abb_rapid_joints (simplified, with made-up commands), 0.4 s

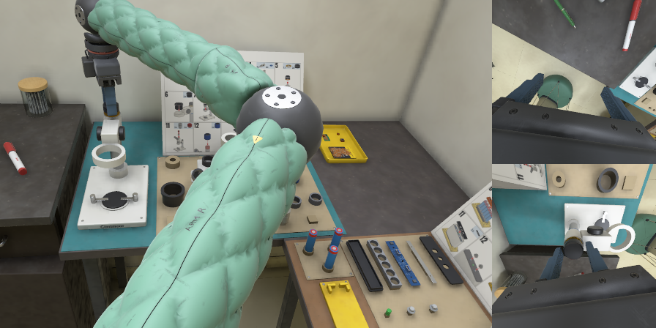R joints 102 23 -95 75 100 -92 113, 921 -54 217, 0 0 -100, -88 -48 0, 44. L joints 90 53 -71 117 -82 107 -85, 671 239 254, 0 0 -100, 50 -87 0, 110. Torso joints 563. Camera 117 -381 680, 81 0 -59, 7 -99 10
T_ROB_R: MoveAbsJ [101.5,23.4,-95.0,75.4,100.0,-92.1,113.2], v10, fine, tool0;
T_ROB_R: g_MoveTo 44.0;
T_ROB_L: MoveAbsJ [89.7,53.0,-70.8,116.9,-82.0,106.6,-85.3], v10, fine, tool0;
T_ROB_L: g_MoveTo 110.0;
Set_torso [563.0];

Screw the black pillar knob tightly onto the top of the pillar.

T_ROB_R: MoveAbsJ [100.6,23.6,-93.3,75.6,98.6,-93.1,64.0], v20, fine, tool0;
T_ROB_L: MoveAbsJ [89.8,53.0,-70.8,116.8,-82.0,106.6,-85.3], v10, fine, tool0;
Set_torso [561.8];
